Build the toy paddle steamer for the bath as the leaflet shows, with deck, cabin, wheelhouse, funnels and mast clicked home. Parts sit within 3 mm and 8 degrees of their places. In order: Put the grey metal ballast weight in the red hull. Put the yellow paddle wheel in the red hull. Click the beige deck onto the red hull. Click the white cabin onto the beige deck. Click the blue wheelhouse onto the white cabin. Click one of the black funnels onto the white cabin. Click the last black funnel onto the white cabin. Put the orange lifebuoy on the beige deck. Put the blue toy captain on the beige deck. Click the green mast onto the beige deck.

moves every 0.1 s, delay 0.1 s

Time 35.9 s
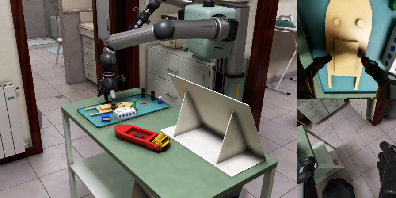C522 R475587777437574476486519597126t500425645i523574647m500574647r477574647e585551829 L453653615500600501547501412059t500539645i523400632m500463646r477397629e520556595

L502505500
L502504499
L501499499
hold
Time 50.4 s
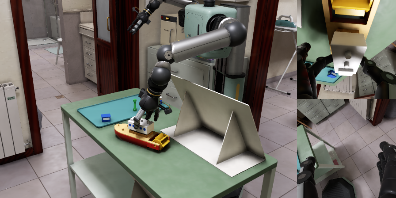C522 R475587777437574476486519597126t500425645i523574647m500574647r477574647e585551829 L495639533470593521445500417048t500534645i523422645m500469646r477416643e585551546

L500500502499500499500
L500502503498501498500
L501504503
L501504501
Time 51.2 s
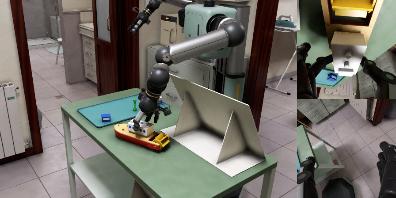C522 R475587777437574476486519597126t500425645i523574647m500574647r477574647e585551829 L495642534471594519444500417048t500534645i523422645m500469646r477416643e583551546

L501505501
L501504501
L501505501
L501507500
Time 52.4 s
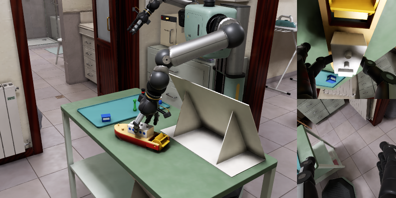C522 R475587777437574476486519597126t500425645i523574647m500574647r477574647e584551829 L495644533471594519444499417048t500534645i523422645m500469646r477416643e583552546

hold
L502501502t500486497m500523494r500495497
Lt500494499m500510498r500498499
Lt500501500m500500501r500501500
L501500501m500499500r500501501
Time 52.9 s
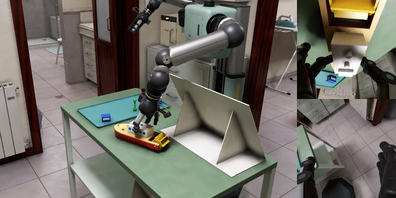C522 R475587777437574476486519597126t500425645i523574647m500574647r477574647e585551829 L495644534471594519444499417049t500535645i523422645m500468646r477415642e583552546

Lm500499500
L501499501t500500499m500499500r500503502
L501490501t500502500i500496498m500497500r500497499
L501480501t500506500i500491495m500493500r500493496
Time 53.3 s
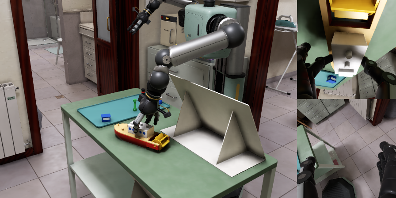C522 R475587777437574476486519597126t500425645i523574647m500574647r477574647e585551829 L495643534471594519444500417053t500537644i523422644m500466646r477417644e583552546

L500473502500501500500t500510500i500484491m500490500r500492495
L497473505500502500500i500484490m500491500r500490493
L489478512500505500500t500506500
L482485519500508500500t500502500i500491494r500490492
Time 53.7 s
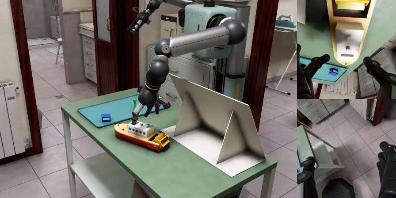C522 R476587777437574476486519597126t500425645i523574647m500574647r477574647e585551829 L493632536472594520441500419071t500546644i523405635m500457646r477407637e583548547

L474491528500511500500i500494496
L468496535501515500500i500495496r500493494
L465502539501518500500e456493516
L464506539500520500500r500496496
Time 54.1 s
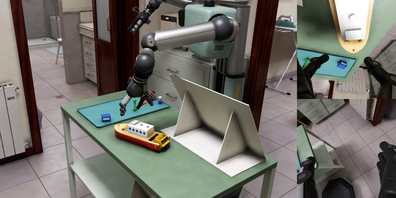C522 R475587777437574476486519597126t500425645i523574647m500574647r477574647e585551829 L480631550477594527425501434072t500546644i523399631m500456646r477401633e568545552

L464509538500520501500i500497497
L465512539501520501500
L466514538501520501500r500498498
L467516536500519501500
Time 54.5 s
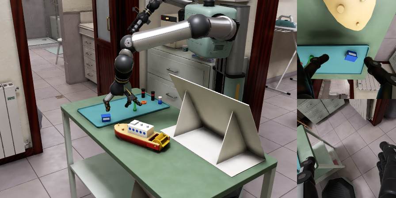C522 R475587777437574476486519597126t500425645i523574647m500574647r477574647e585551829 L464636567486593533409501459072t500546644i523400631m500456646r477402633e547547564

L471518532500515500500
L475518527500512500500r500498498
L482516520500508501500
L490514512500504501500
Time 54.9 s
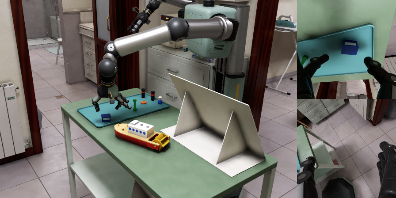C522 R475587777437574476486519597126t500425645i523574647m500574647r477574647e585551828 L453644579493593536403501477072t500546644i523400631m500456646r477404635e531553578

L497509505500502501500
hold
L501499499
hold
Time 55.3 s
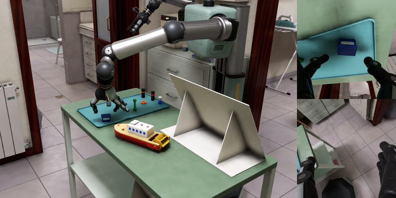C522 R475587777437574476486519597126t500425645i523574647m500574647r477574647e585551828 L452647581493593536402500479072t500546644i523400631m500456646r477404635e529555580

L501500500t500498500i500498498m500502500r500493494
L502504499501500500500t500494500m500506500
L502509498t500491500m500509500
L502514498t500489500m500511500
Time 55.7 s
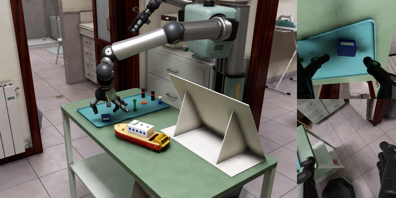C522 R475587777437574476486519597126t500425645i523574647m500574647r477574647e585551828 L452649580493593537402501479064t500542645i523400632m500460646r477400631e529556580

L502515498t500488500m500512500
L501512499t500489500m500512500
L501509499m500507500
Lt500493499i500498498m500511498r500500499
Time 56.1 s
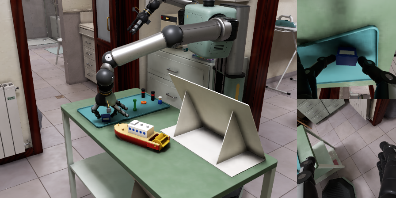C522 R475587777437574476486519597126t500425645i523574647m500574647r477574647e585551828 L452654580493593537402501479041t500531645i523401632m500472646r477399631e528561582

L502501500t500484495i500501500m500525491r500502502
Lt500475490i500503503m500537482r500505504
Lt500474490i500505504m500537482r500506505
Lt500473490i500505504m500537482r500507505
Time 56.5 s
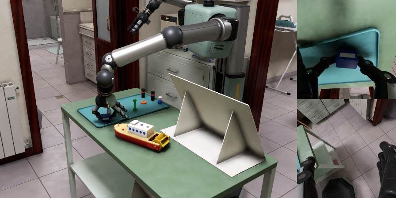C522 R475587777437574476486519597126t500425645i523574647m500574647r477574647e585551828 L452655580493593537402501479034t500527643i523405635m500476645r477404635e528561582

Lt500475491i500505504m500537483r500507505
Li500504503m500536483
Lt500476492i500503502m500536484r500505503
Lt500477492r500504503
L502499499m500535484r500504502
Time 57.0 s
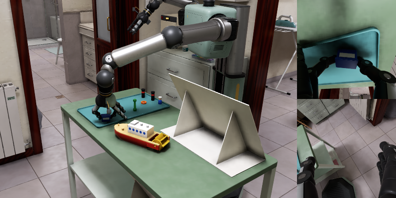C522 R475587777437574476486519597126t500425645i523574647m500574647r477574647e585551828 L452655580493593537402501479033t500527644i523411640m500475646r477412641e528561582

Li500501501r500503502
Lt500478493i500502501r500501500
Li500501501m500534485r500502501
hold
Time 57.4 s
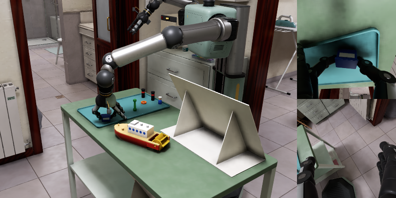C522 R475587777437574476486519597126t500425645i523574647m500574647r477574647e585551828 L452655580493593537402501479033t500527644i523413641m500476646r477415642e528561581

L503494499500499500500r500503501
L505486497500497500500
L509479491500494500500t500479493m500533486r500503501
L516477484500492500500m500532486r500504502
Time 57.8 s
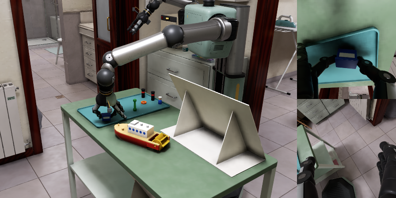C522 R475587777437574476486519597126t500425645i523574647m500574647r477574647e585551828 L453651579492593536403501476034t500527644i523413641m500475646r477418643e531557577

L523476476500488500500t500480493m500532487r500504502
L528476471500484500500
L530476467500482500500
L532478466500481500500
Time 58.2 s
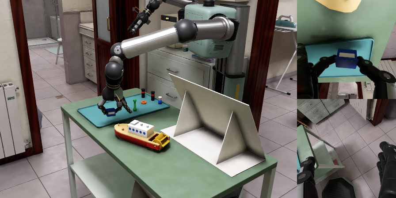C522 R475587777437574476486519597126t500425645i523574647m500574647r477574647e585551828 L463641568484593533410500457034t500527644i523413641m500475646r477422645e548550562

L532480466501480500500
L532482466501480500500e543494478
L532485466500481500500e541495482
L532488466500483500500
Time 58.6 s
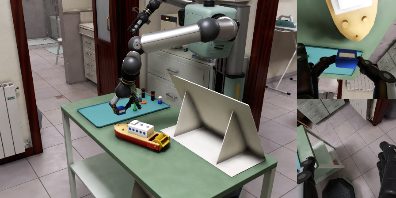C522 R475587777437574476486519597126t500425645i523574647m500574647r477574647e585551829 L476633553475593527426500432034t500527644i523413641m500475646r477422645e568547551

L529492470501486500500t500481494m500531487
L524496474501489500500
L518501481500492500500
L512506487500494500500
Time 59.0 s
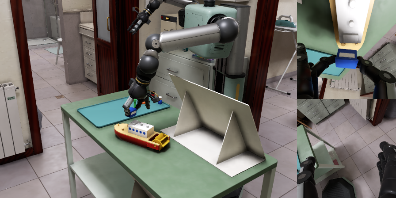C522 R475587777437574476486519597126t500425645i523574647m500574647r477574647e585551829 L487630540470593522441500419034t500527644i523413641m500475646r477422645e580549547

L507507494
hold
L501500500
hold
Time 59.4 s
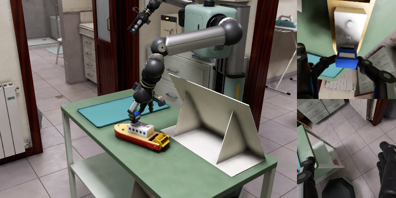C522 R475587777437574476486519597126t500425645i523574647m500574647r477574647e585551829 L489633537469593521444500417034t500527644i523413641m500475646r477422645e581550547

hold
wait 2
L501499501500499500500
hold
hold
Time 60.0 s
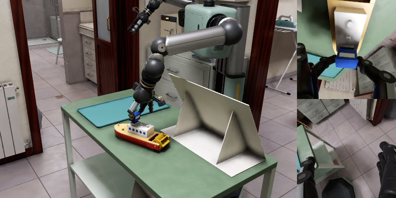C522 R475587777437574476486519597126t500425645i523574647m500574647r477574647e585551829 L489633537469593521445500417034t500527644i523413641m500475646r477422645e581550547

hold
L500500501500502498500
L500501500501503497500
L499503500
L501504500500500499500
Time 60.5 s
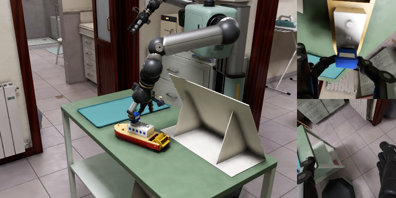C522 R475587777437574476486519597126t500425645i523574647m500574647r477574647e585551829 L489634538472593523443503418034t500527644i523413641m500475646r477422645e578550548

L502504500
L502504501
L501504501
L501504500
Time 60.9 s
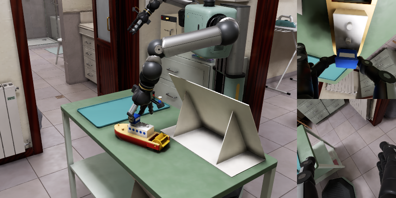C522 R475587777437574476486519597126t500425645i523574647m500574647r477574647e585551829 L489636538473594522443503418034t500527644i523413641m500475646r477422645e577550548

L500504500
L501504500
L501505500
L501506500
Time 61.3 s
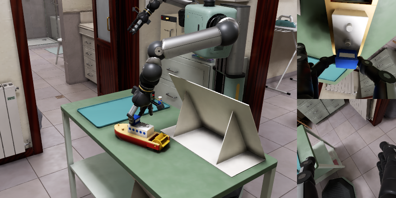C522 R476587777437574476486519597126t500425645i523574647m500574647r477574647e585551829 L489637538472593522443503418034t500527644i523413641m500475646r477422645e577551548

L501508500
L501509500
L500500499500500500500
L501500500
